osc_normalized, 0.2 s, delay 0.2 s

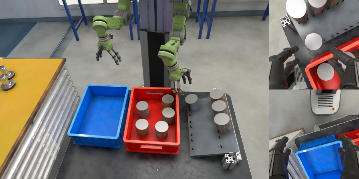R 344 -181 1007, 0 0 -100, 0 100 0, 126, tips 18 -74 147, 18 74 147, -18 74 147, -18 -74 147. L 379 324 940, -1 42 -91, 98 -19 -10, 79, tips 18 47 147, 18 -48 147, -18 -48 147, -18 48 147. Base. Camera 1189 454 1798, -60 -34 -73, -40 91 -10

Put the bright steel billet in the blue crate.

[0.000, 0.000, 0.000, 0.000, 0.000, 0.000, -1.00, 0.000, 0.000, 0.000, 0.000, 0.000, 0.000, 0.000, 0.000, 0.000, 0.000, 0.000, 0.000, 0.011, 0.074, -0.067, 0.064, -0.049, 0.207, -0.25, 0.000, 0.000, 0.000, 0.000, 0.000, 0.000, 0.000, 0.000, 0.000, 0.000, 0.000, 0.000, 0.000, 0.000, 0.000]
